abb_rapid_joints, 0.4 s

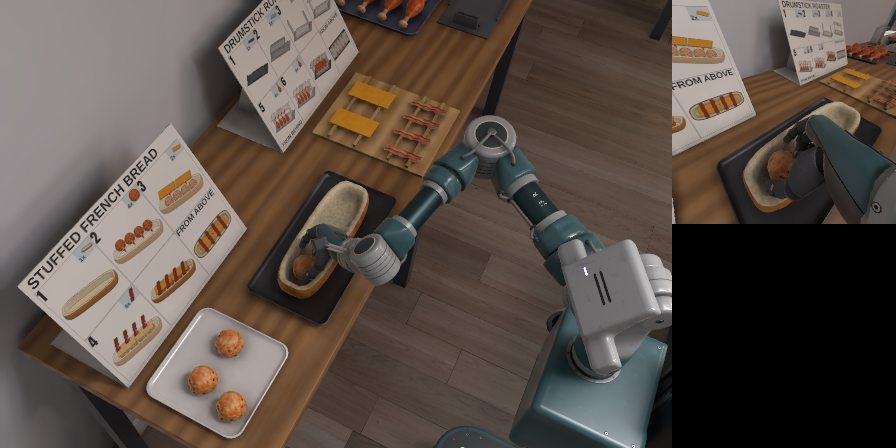R joints 98 37 -102 115 -135 90 -30, 593 -73 66, 47 30 -83, 54 -84 0, 42, tips 15 8 125, 15 86 126, 6 44 73, -10 40 64, -22 40 57. Torso joints 594. Base. Camera 227 545 1212, 25 -52 -82, -88 -47 3
MoveAbsJ [98.5,36.6,-102.3,114.8,-135.0,89.7,-29.9], vmax, fine, tool0;
g_MoveTo 41.6;
Set_thumb [14.5,8.1,124.5];
Set_index [14.8,85.8,125.6];
Set_middle [6.0,43.6,73.0];
Set_ring [-9.9,40.4,64.0];
Set_little [-21.8,39.7,56.8];
Set_torso [593.6];
Set_base [0.0,0.0,0.0];

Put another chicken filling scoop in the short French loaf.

MoveAbsJ [101.0,26.1,-99.0,108.8,-131.1,93.5,-27.5], vmax, fine, tool0;
g_MoveTo 42.9;
Set_thumb [14.5,8.0,124.5];
Set_index [14.9,86.6,125.5];
Set_middle [6.0,43.8,73.3];
Set_ring [-9.9,40.4,66.0];
Set_little [-21.8,39.7,58.8];
